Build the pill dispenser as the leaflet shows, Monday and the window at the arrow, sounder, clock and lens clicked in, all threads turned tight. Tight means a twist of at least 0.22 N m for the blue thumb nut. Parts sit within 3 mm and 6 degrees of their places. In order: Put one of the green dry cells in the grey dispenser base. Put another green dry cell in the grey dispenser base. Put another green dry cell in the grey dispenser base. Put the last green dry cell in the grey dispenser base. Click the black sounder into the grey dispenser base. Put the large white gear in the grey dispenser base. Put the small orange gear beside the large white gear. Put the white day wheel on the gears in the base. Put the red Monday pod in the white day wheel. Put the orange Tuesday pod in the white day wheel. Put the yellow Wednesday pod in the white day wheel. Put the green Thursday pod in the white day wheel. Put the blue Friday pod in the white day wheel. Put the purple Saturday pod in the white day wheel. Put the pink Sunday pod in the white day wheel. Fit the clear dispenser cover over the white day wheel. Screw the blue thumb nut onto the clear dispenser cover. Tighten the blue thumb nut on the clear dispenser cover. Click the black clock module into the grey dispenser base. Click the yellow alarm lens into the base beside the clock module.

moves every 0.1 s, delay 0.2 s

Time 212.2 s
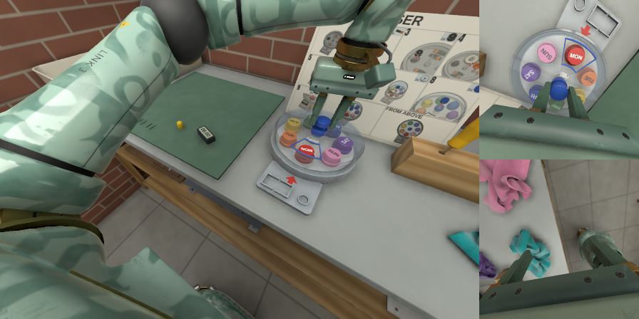C550 R637531203500600500448500415110e586482153 L549560328500600500413500549032e478513325 E532550

L500503501499554500500
L500503501499554500500
L500503501499555500500
L500503501499555500500
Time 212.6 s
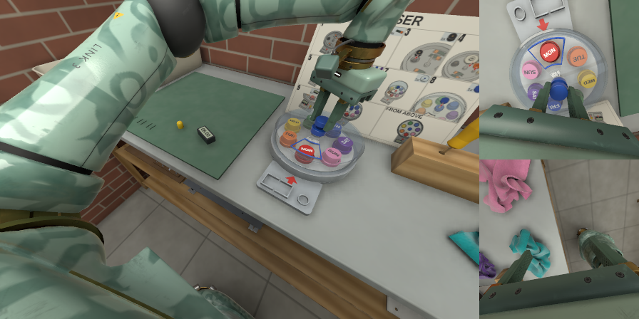C550 R637531203500600500448500415110e586482153 L549560329500600500476500597032e477510324 E532550

L501503501499554500500e500501500
L501503501499554500500
L501503501499554500500
L501503500499554500500
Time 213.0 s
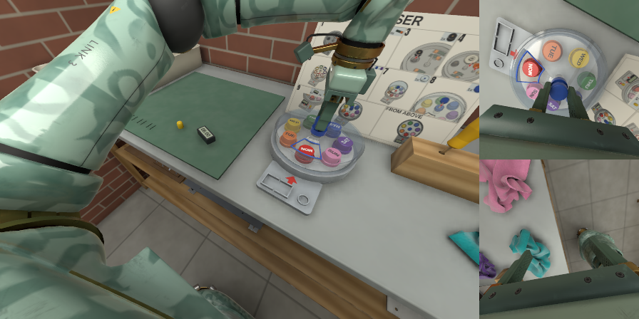C550 R637531203500600500448500415110e586482152 L549560329500600501554499584032e477509323 E532550

L501503500499554500500
L501503500499542500500
L500503500500521500500
L500502500500507500500
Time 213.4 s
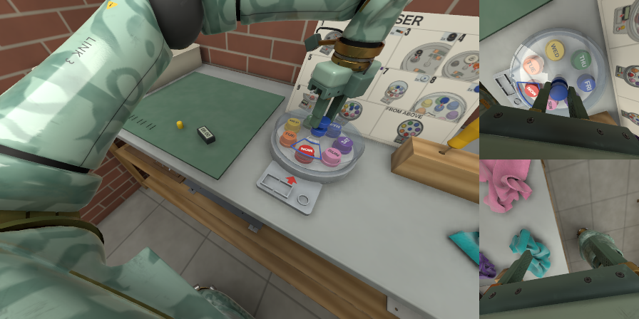C550 R637531203500600500448500415110e586482152 L549560329500600500596500527033e477508323 E532550

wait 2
L500502500500501500490
hold
L500502500500505500500
L500502500500512500500
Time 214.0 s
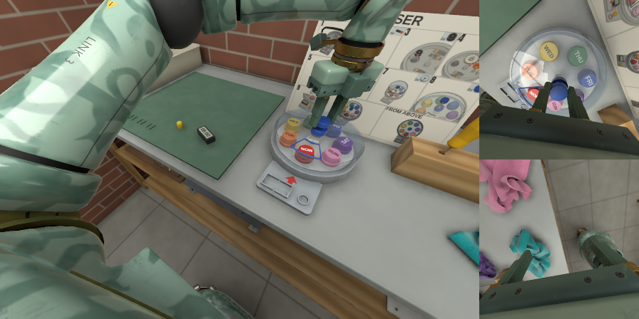C550 R637531203500600500448500415110e586482152 L549560329500600500598500521032e477508323 E532550

L500502500500513500500
hold
hold
hold
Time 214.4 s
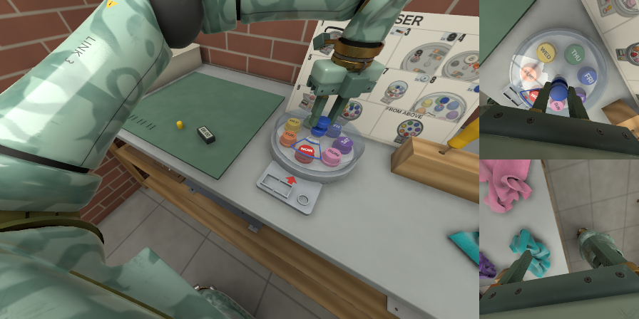C550 R637531203500600500448500415110e586482152 L549560329500600500600500509032e477508323 E532550

L500502499500502501512
hold
hold
hold
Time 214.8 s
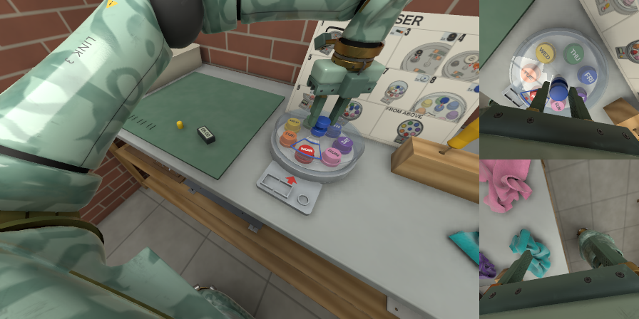C550 R637531203500600500448500415110e586482152 L549561329500600500600500508044e478508322 E532550

L499493500
L499481500
L487478501500498499500
L466485504500495500500
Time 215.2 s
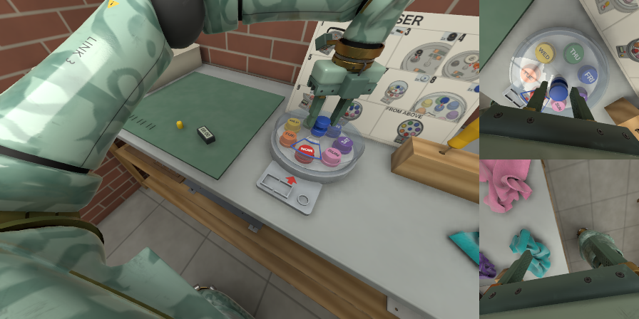C550 R637531203500600500448500415110e586482152 L549559329499600499600501508044e478506321 E532550

L450493508500492500500
L444497509500490500500
L442499509500488500500
L442500508500486501500
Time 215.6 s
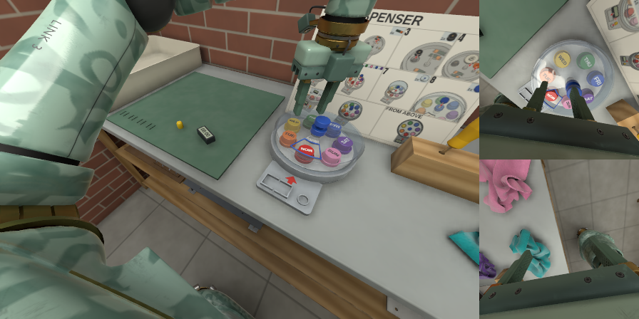C550 R637531203500600500448500415110e586482152 L533553331500600500599500516044e459503326 E532550

L442501508500485501500
L443503509500485501500
L443506509500485501500
L443509508500485501500
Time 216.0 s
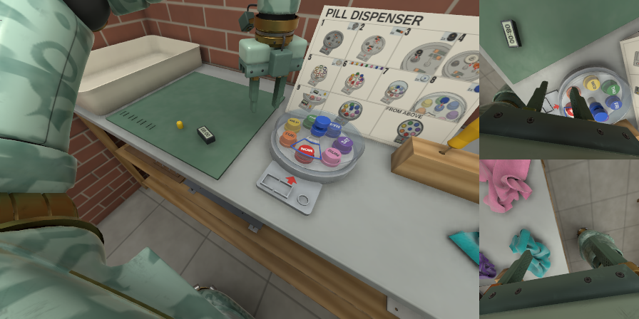C550 R637531203500600500448500415110e586482152 L509553335501600500593499536044e434505327 E532550

L446516508500487501500
L450525507500488501500
L461529506500491500500
L476528504500495500500
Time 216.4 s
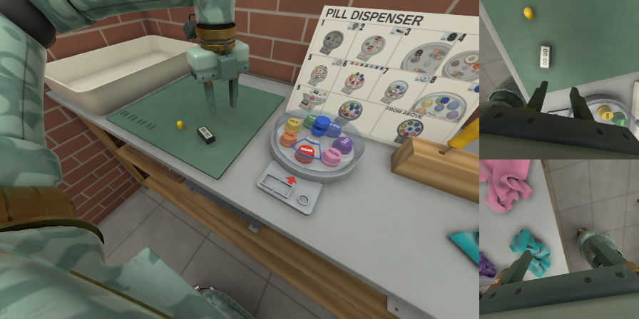C550 R637531203500600500448500415110e586482152 L485559338500600500584500554044e412513323 E532550

L488523501500498501500
L495516500
L499509500
hold
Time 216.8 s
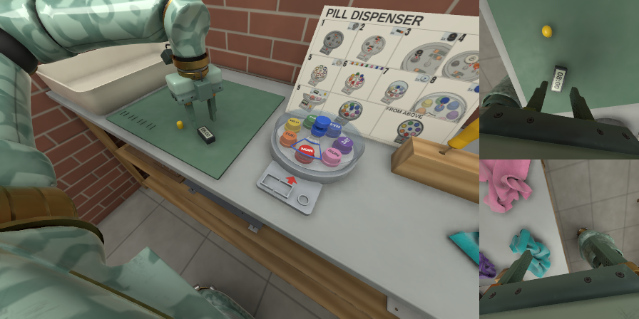C550 R637531203500600500448500415110e586482152 L476570339500600500580500560044e406519322 E532550

hold
hold
L499509499500499500497
L499518499500499500497
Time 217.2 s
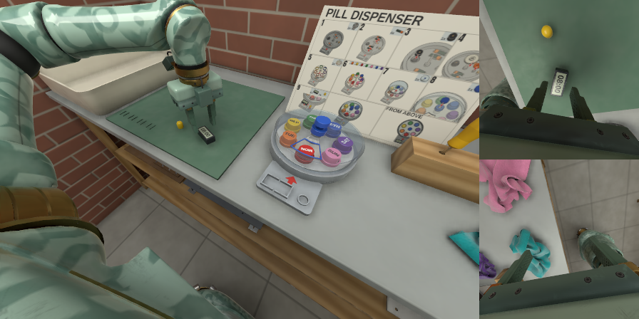C550 R637531203500600500448500415110e586482152 L476572340500600500580500560044e406519322 E532550

L499517500
L500511500
L500505499
hold
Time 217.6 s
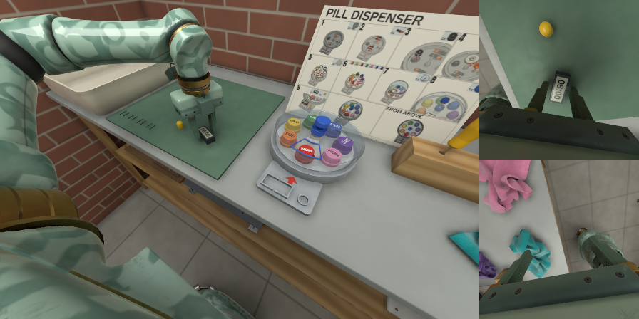C550 R637531203500600500448500415110e586482152 L476579339500600500580500561041e406522322 E532550

hold
L500500500500500500460
hold
hold
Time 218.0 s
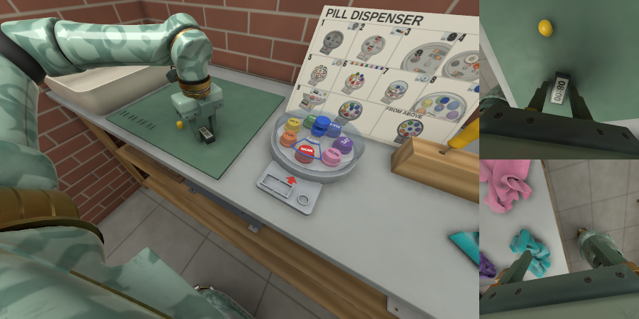C550 R637531203500600500448500415110e586482152 L476579339500600500580500561027e406522322 E532550

hold
L503495497
L509486491500499500500
L520481482500497500500
L532484471500494500500
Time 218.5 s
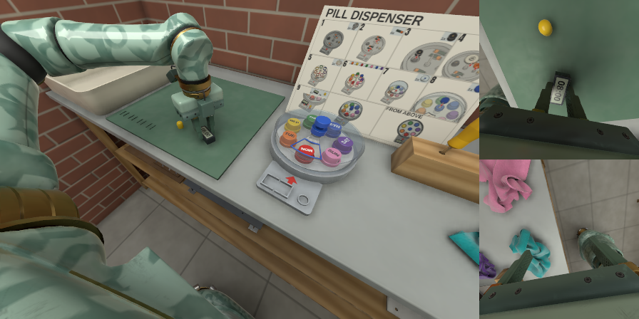C550 R637531203500600500448500415110e586482152 L477578338500600500579500561027e407521323 E532550

L540489463500491500500
L543493461500490500500
L544495461500489499500
L544496460500489499500
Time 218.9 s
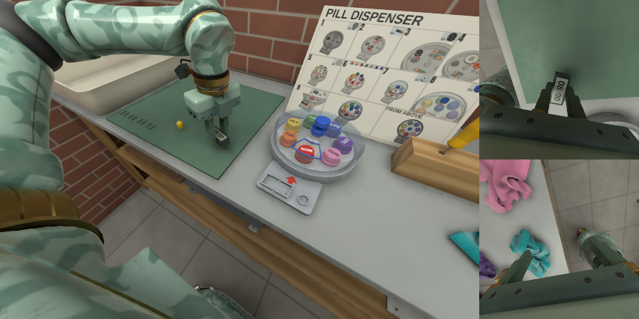C550 R637531203500600500448500415110e586482152 L491571326499600501573500569027e422516328 E532550

L543498460499490499500e552493506
L543500461499491499500
L538502466500493499500
L529505474500495499500
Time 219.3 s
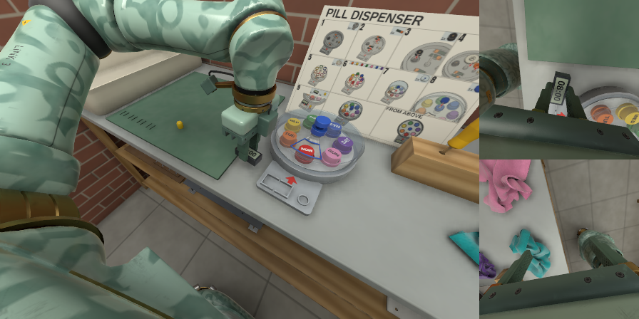C550 R637531203500600500448500415110e586481152 L510570309499600500561500579027e446513331 E532550

L519507483
L510507491
L504505496
L501502498
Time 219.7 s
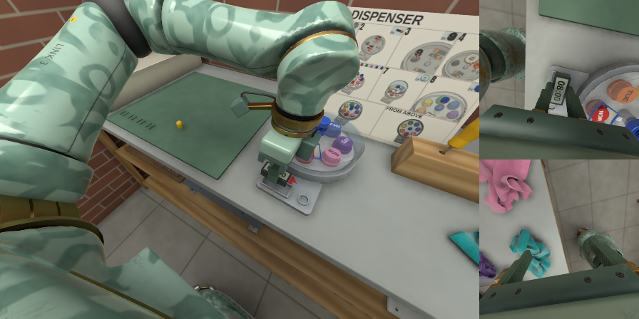C550 R637531203500600500448500415110e586481152 L522572299500600500556500583027e458514331 E532550

hold
hold
L499505499
L498509499500501500500
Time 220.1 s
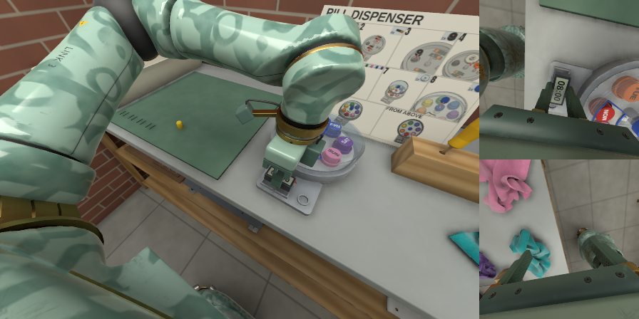C550 R637531203500600500448500415110e586481152 L522573298500600500556500583027e458514331 E532550

L499509499
L499508500
L500507500
L500508500
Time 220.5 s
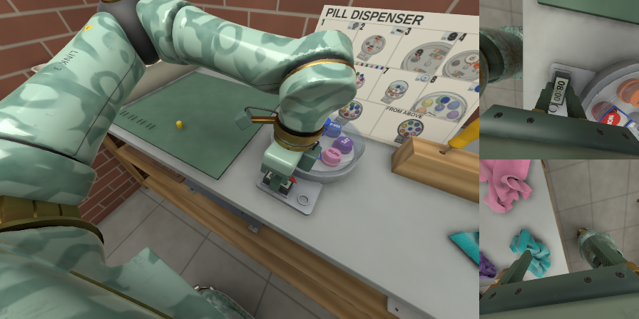C550 R637531203500600500448500415110e586482152 L522577298500600500557500582027e459516331 E532550

hold
hold
hold
L500509500
L500511500
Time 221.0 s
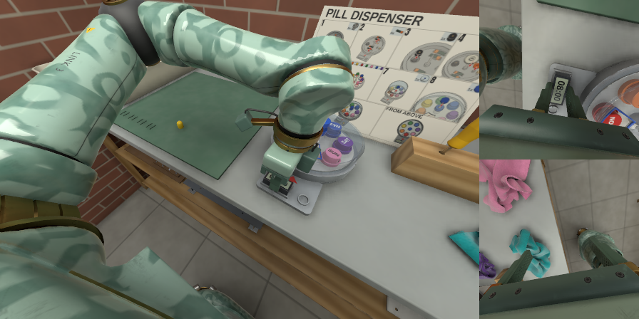C550 R637531203500600500448500415110e586482153 L522577298500600500557500582027e459517332 E532550

L500511500
hold
hold
L500510500
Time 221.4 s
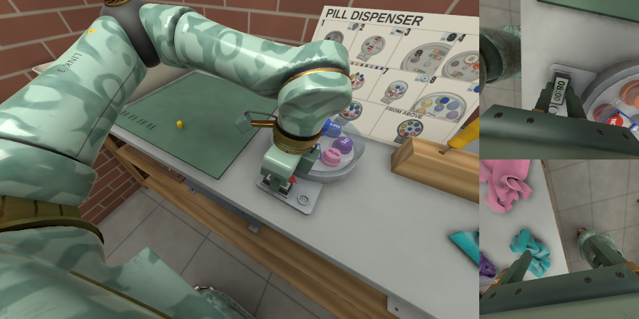C550 R637531203500600500448500415110e586482153 L522578299500600500557500582027e459517332 E532550

L500511500
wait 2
L500507500
L500503500
L500500500
L500498499
hold
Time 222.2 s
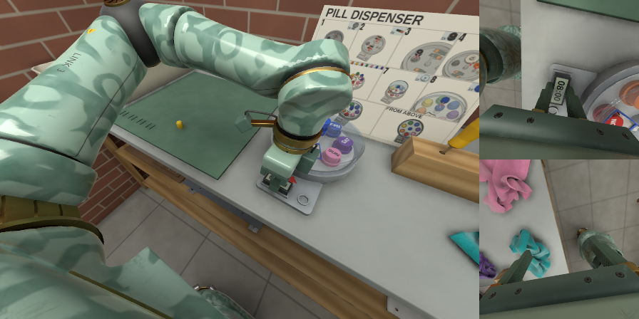C550 R637531203500600500448500415110e586481152 L522578298500600500557500582027e459517332 E532550

hold
L500498500500500500510
hold
hold
hold
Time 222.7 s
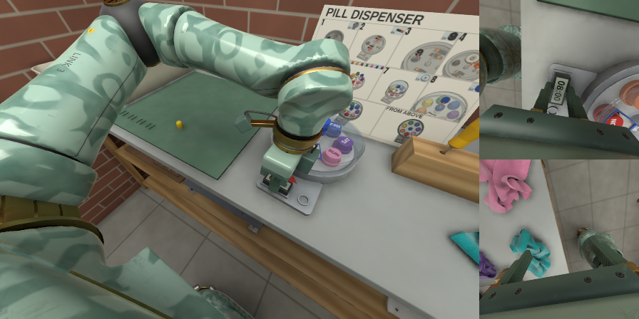C550 R637530203500600500448500415110e586481152 L522578298500600500557500582037e458517332 E532550

L498493501
L495482503500501500500
L484478511500503500500
L468482523500505500500
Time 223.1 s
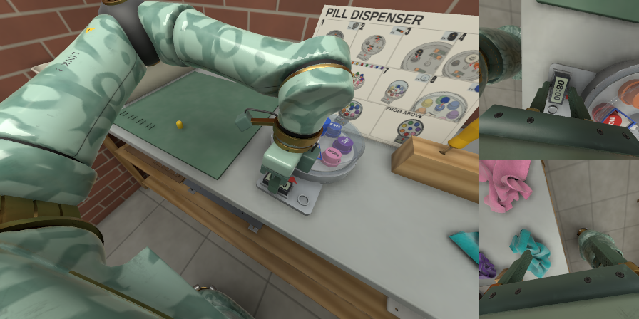C550 R637531203500600500448500415110e586481152 L521575299500600500557500582037e457515331 E532550

L457489533500508500500
L454494536500510500500
L453496536500512501500
L453497536500513501500
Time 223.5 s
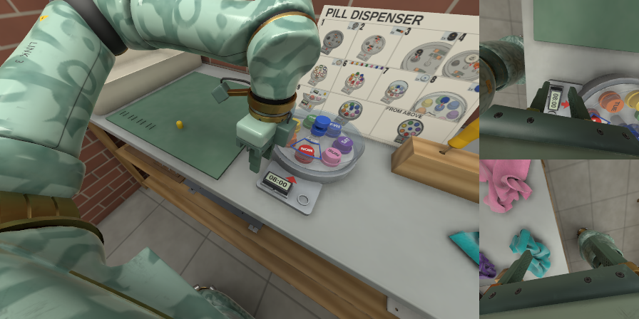C550 R637531203500600500448500415110e586482152 L507569310501600500565500576037e435513331 E532550

L453498536500513501500
L453499536500513501500
L453499536500513501500
L453500537501512501500
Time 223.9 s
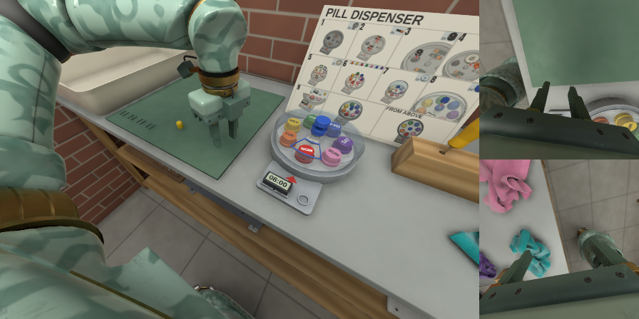C550 R637531203500600500448500415110e586482152 L487568325501600499578500563037e412516324 E532550

L453501537501511501500
L453503536500510501500
L459505532500508501500
L468506525
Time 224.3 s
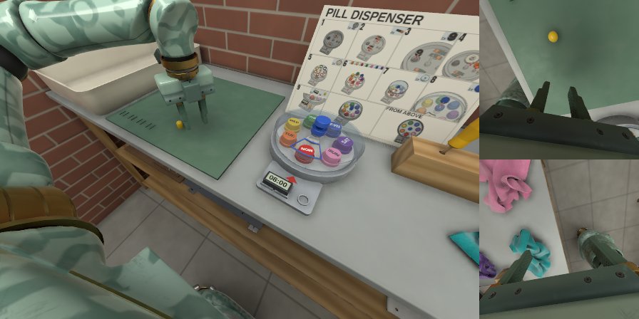C550 R637531203500600500448500415110e586482152 L467568341501600499588500548037e398522317 E532550

L478507517501502501500
L488508509
L495506504
L498503501
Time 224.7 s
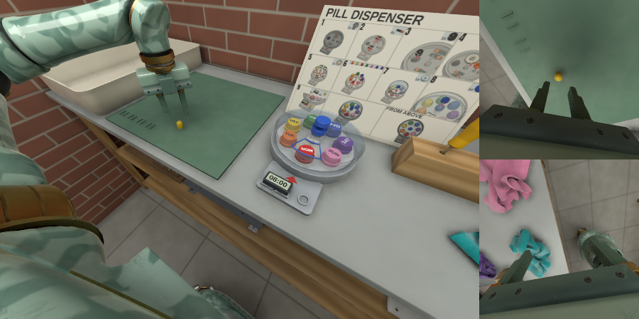C550 R637531203500600500448500415110e586482152 L454571350500600500591500542037e393526313 E532550

hold
hold
hold
L500509500500500500495
